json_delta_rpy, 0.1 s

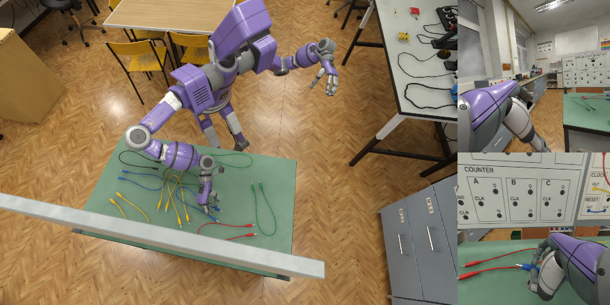R 483 -396 47, 57 7 -82, 32 -93 15, 0, tips 18 35 107, 21 56 109, 6 45 63, -10 43 56. L 377 344 227, 21 -62 -75, -88 21 -42, 96, tips 15 12 123, 21 -106 124, 4 -106 125, -13 -107 122. Base. Camera 748 -471 1018, -41 27 -87, 61 79 -4

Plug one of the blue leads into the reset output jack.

{"right": {"position": {"x": -4.2, "y": -14.3, "z": 20.0}, "rotation": {"roll": 0.5, "pitch": -2.3, "yaw": -3.9}}}
